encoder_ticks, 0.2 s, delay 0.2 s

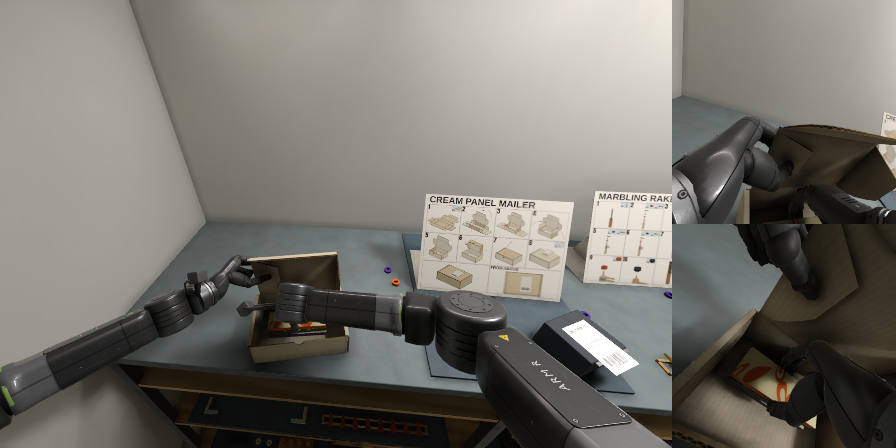R joints 67 0 -92 75 31 -71 78, 502 110 44, 0 0 -100, 99 12 0, 44, tips 17 15 124, 24 75 125, 6 74 124, -10 43 56, -22 42 50. L joints 44 58 -65 99 6 -7 123, 548 180 164, 30 -83 -47, -95 -23 -20, 3, tips 16 -39 122, 24 -56 124, 6 -56 124, -10 -43 56, -22 -42 51. Torso joints 380. Base. Head 0 35. Camera 80 4 650, 82 0 -57, 0 -100 0
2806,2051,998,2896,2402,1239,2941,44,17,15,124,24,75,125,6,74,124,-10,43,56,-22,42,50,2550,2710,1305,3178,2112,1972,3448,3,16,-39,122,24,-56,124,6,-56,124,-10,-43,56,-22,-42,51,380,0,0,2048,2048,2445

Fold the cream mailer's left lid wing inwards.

2807,2051,998,2896,2403,1238,2940,41,17,14,124,24,75,125,6,74,125,-10,43,56,-22,42,51,2547,2705,1305,3174,2110,1970,3447,0,15,-54,116,22,-47,121,5,-47,119,-10,-43,56,-22,-41,52,380,0,0,2048,2048,2445
